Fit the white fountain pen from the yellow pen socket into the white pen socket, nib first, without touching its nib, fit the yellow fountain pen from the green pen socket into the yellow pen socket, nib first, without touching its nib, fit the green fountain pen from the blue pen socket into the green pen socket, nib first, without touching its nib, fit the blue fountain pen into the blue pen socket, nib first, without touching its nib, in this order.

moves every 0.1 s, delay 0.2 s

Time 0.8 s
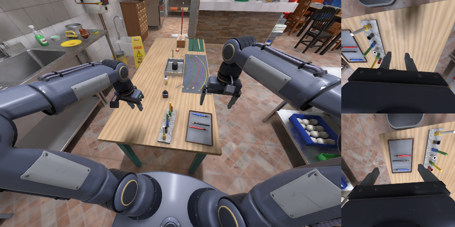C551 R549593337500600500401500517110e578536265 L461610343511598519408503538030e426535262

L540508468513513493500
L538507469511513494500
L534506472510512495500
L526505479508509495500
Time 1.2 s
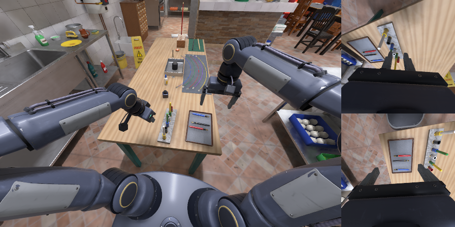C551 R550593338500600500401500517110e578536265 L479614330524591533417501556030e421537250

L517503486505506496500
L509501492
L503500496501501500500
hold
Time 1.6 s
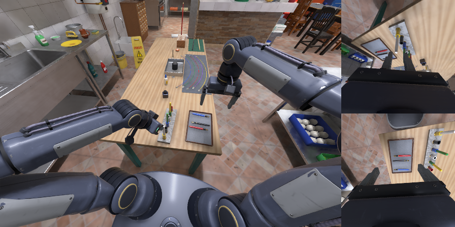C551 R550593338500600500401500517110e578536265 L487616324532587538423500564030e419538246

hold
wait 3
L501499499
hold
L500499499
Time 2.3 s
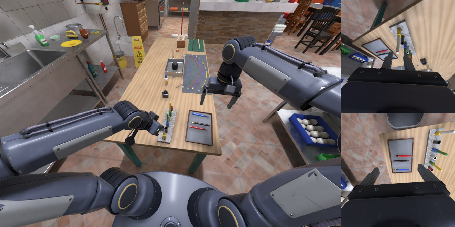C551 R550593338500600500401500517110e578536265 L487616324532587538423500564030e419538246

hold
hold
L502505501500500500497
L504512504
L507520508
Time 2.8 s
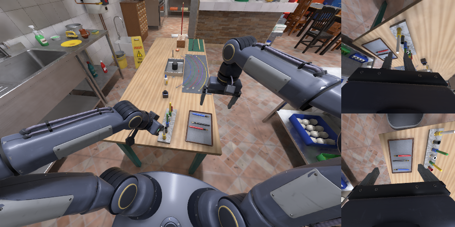C551 R550593338500600500401500517110e578536265 L487617324532587538423500564030e420538247

L509524510
L509521509
L506514505
L502507502
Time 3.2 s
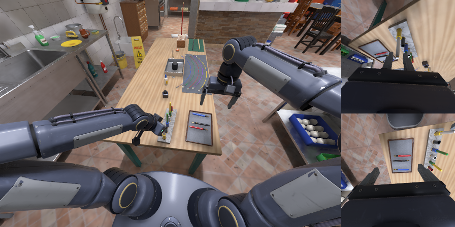C551 R550593338500600500401500517110e578536265 L491626328532587538423500564027e424535258

L500502500
L500499499500500499500
hold
hold
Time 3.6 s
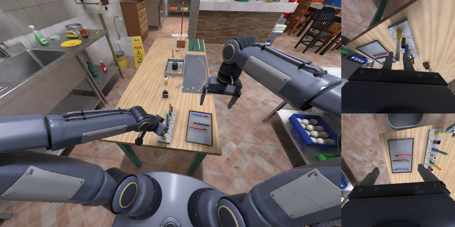C551 R550593337500600500401500517110e578536265 L491628329532587538423500564027e425535261

L500500499500500500473
hold
hold
hold
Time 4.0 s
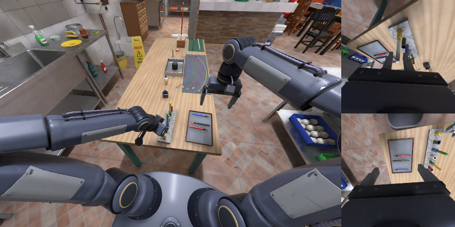C551 R550593338500600500401500517110e578536265 L491628329532587538423501564027e425535261

hold
hold
L500498499
L500492499
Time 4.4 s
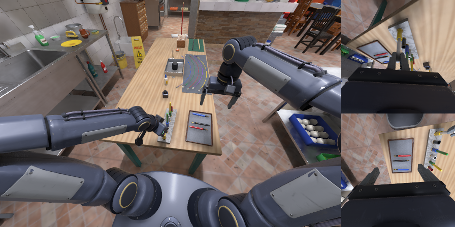C551 R550593338500600500401500517110e578536265 L491628329532587538423501564010e425535261

L500485499
L500474499
L499467502
L497471513
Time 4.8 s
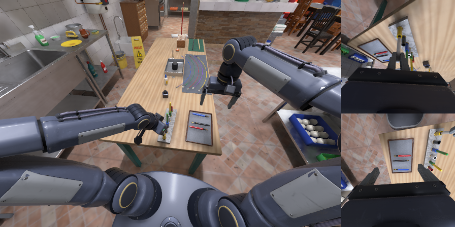C551 R550593337500600500401500517110e578536265 L491622329532587538423500564010e423535257

L494479528
L492490539
L492497545
L501499545
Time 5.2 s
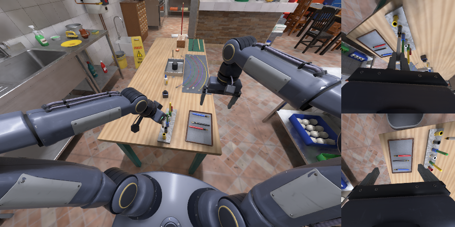C551 R550593338500600500401500517110e578536265 L489612340532587537423501564010e424535260

L512500541
L521502532
L524505520
L517507510
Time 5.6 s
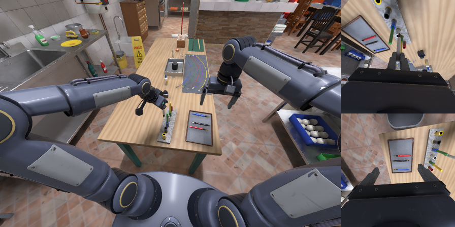C551 R550593337500600500401500517110e578536264 L493613357532587537423501564010e430534276

L508508504501500500500
L502505500
hold
hold
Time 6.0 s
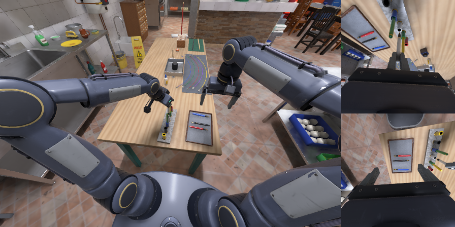C551 R550593337500600500401500517110e578536264 L497616361532587538423500564010e433535282

hold
L500506499
L500512499499500499500
L500516500
L500517499
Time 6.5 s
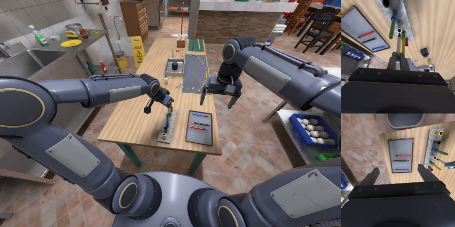C551 R550593337500600500401500517110e578536265 L497619361533587538423501564010e433535283

L500516498
L499514499
L499511499
L500507499
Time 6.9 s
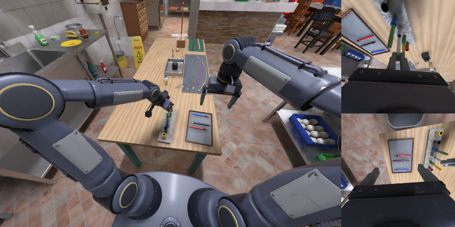C551 R550593337500600500401500517110e578536264 L497625360533587537423501564010e435536286

hold
L500500499
hold
hold
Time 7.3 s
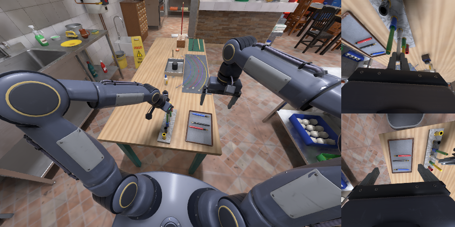C551 R550593337500600500401500517110e578536264 L497628361533587537423501564010e435536287

L500500499500500500516
hold
hold
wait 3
L499496498
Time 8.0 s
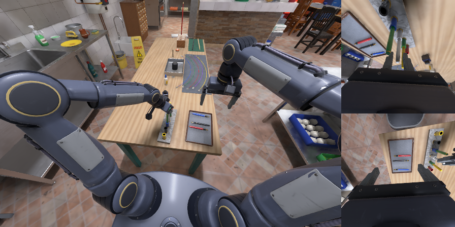C551 R550593337500600500401500517110e578536264 L497628360533587537423501564026e435536287

L497491496
L493481493
L490470491501500501500
L493474503
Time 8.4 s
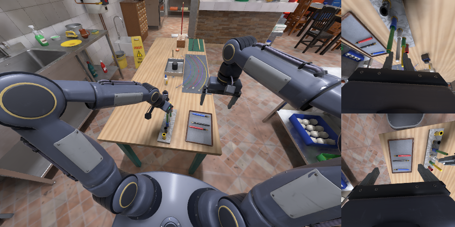C551 R550593337500600500401500517110e578536264 L496624359533587537423501564026e433535284

L504492524
R500500500 L510511533500500500500
L511522524
L509522513
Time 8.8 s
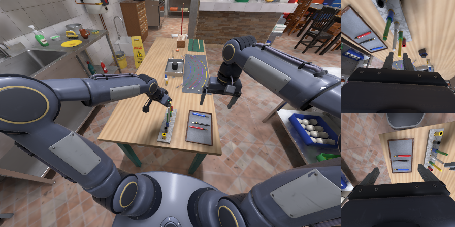C551 R550593337500600500401500517110e578536264 L496620367532587538423500564026e435536287

L507517507
L504510503
L502504501
hold
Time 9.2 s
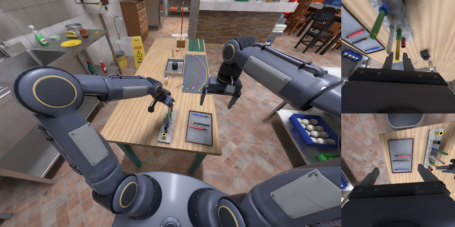C551 R549593337500600500401500517110e578536264 L499628371532587538423500564026e438538295

hold
hold
L500499499500500500474
hold
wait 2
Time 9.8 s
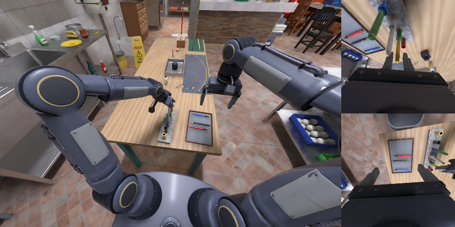C551 R549593337500600500401500517110e578536264 L499628371532587538423500564024e438538295

hold
hold
L500496499
L500490499
L500479499
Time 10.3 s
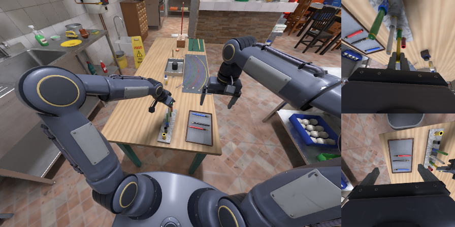C551 R549593337500600500401500517110e578536264 L499628371532587538423500564010e438538295

L500469499
L494467494
L484474486
L477484475
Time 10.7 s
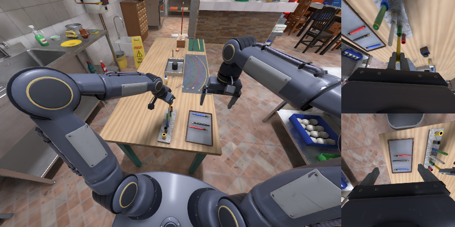C551 R549593337500600500401500517110e578536264 L499618371532587538423500564010e436537289

L477493463
L482498455
L490500452
L497500450
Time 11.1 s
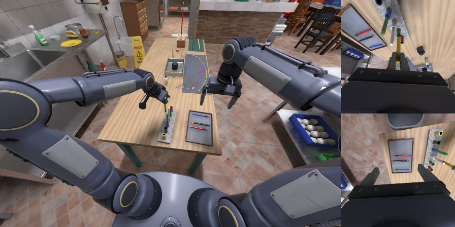C551 R549593337500600500401500517110e578536264 L490612359532586539423500564010e429534273

L503500450
L506501456
L505505463
L504508474
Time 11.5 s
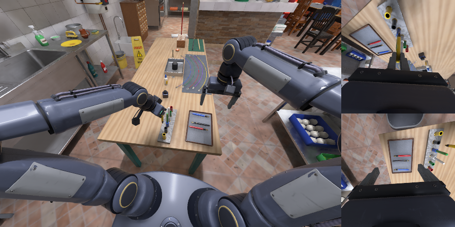C551 R549593337500600500401500517110e578536265 L490613338532586539423500564010e424535257

L503509486
L501507495
L500503499
hold
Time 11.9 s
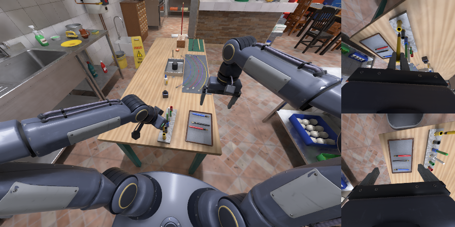C551 R549593338500600500401500517110e578536265 L491616329532587538423500564010e422536254

hold
L500506499
L500512499500500501500
L500516499
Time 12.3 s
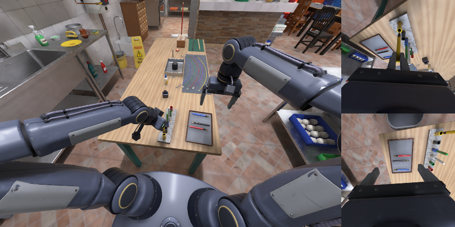C551 R549593338500600500401500517110e578536265 L491617329532587538423500564010e423536255

L500516499
L500516499
L500514499
L500511499
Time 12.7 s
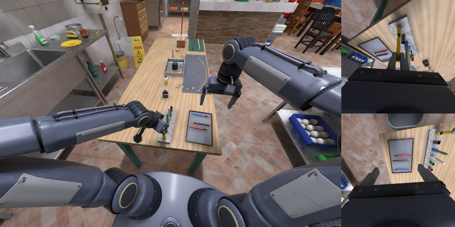C551 R549593337500600500401500517110e578536265 L491625329531587538423500564010e424535259

L500506499
L500503499
hold
hold
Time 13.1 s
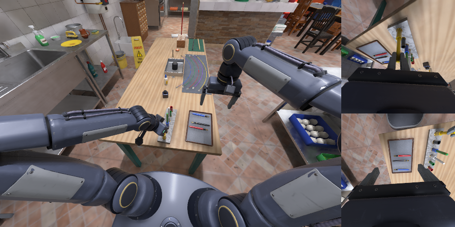C551 R549593337500600500401500517110e578536265 L491628329531587538423500564010e425535262

L500500499499500500517
hold
hold
hold
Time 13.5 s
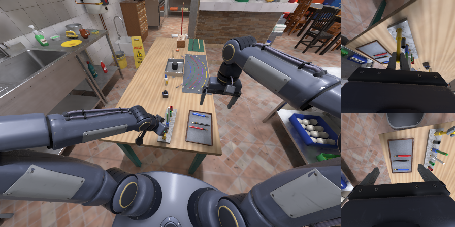C551 R549593338500600500401500517110e578536265 L491628329531587538423500564010e425535262

hold
hold
hold
L498495497
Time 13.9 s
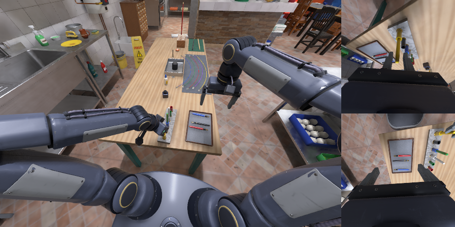C551 R549593338500600500401500517110e578536265 L491628329531587537423500564027e425535262

L496489495
L493479494501500500500
L492474497
L498479516
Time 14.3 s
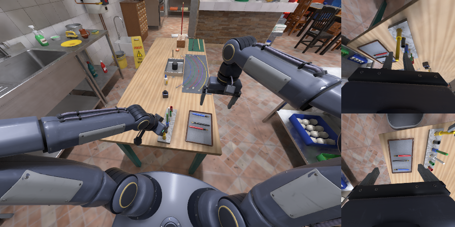C551 R549593337500600500401500517110e578536265 L489622328531587538423500564027e423535256

L505490537
L510502546500500500500
L511510541
L510517528
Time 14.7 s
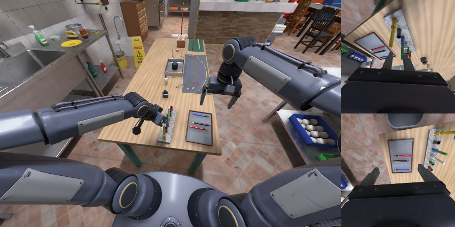C551 R549593337500600500401500517110e578536265 L491619340532587538423500564027e426534264

L509520516
L507516508
L505512505
L503506502
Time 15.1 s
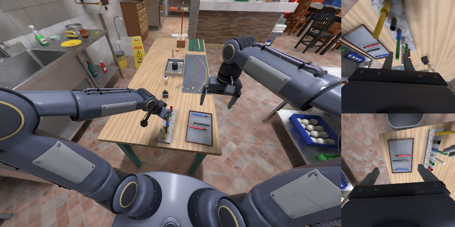C551 R549593337500600500401500517110e578536264 L495627350532587538423500564027e431535278

L501502499
hold
hold
L500499499500500500473
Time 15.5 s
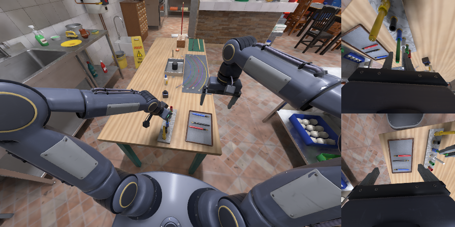C551 R549593337500600500401500517110e578536264 L495628350532587538423500564027e431535279

hold
hold
hold
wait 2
L500498499
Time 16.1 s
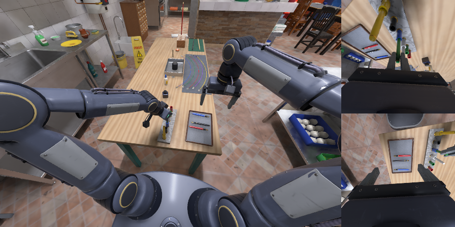C551 R549593337500600500401500517110e578536265 L495628350532587538423500564011e431535279

L500493499
L500485500
L500474499
L498467501
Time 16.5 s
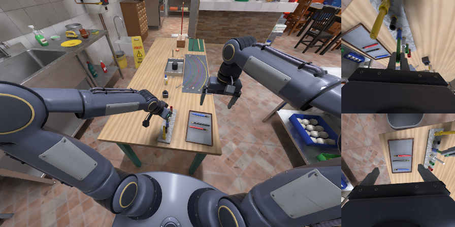C551 R549593337500600500401500517110e578536264 L495624350532587538423500564010e431535278

L491470512
L486479525
L492489536
L503497539
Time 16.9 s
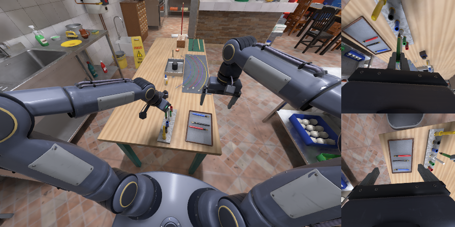C551 R549593337500600500401500517110e578536265 L492613356532587538423500564010e429534275

L515503533501500500500
L522505523
L518507512
L509509504
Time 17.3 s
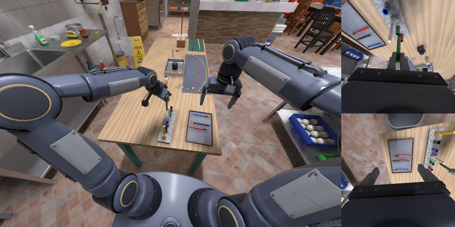C551 R549593337500600500401500517110e578536264 L497614370532587538423500564010e434537288

L503506500
hold
hold
hold
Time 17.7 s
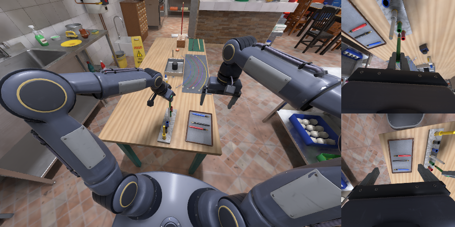C551 R549593337500600500401500517110e578536264 L499617371532587539423500564010e436537291

L499506499500500499500
L499512498
L499516498
L500516499
L500516499
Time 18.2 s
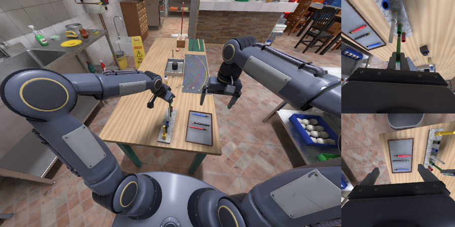C551 R549593337500600500401500517110e578536264 L499621371533586538423500564010e436538292

L500514499
L499511499
L500507499
L500502499
